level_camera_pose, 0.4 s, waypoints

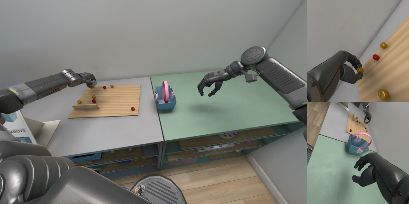R 273 368 403, 0 100 0, -94 0 35, 22, tips 15 28 125, 24 65 125, 6 65 125, -10 40 66, -21 39 60. L -447 445 592, -25 93 26, -9 24 -97, 15, tips 15 -32 124, 24 -61 125, 6 -62 125, -9 -40 60, -21 -39 54. Base. Head 22 44. Camera 509, -1 73 69, 100 2 0
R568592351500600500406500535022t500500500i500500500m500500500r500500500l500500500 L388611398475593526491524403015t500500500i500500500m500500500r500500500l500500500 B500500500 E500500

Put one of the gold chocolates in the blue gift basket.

Rl499500499 L413601390486590541493541409000t501489497i499506498m500504498r500499497l500499498
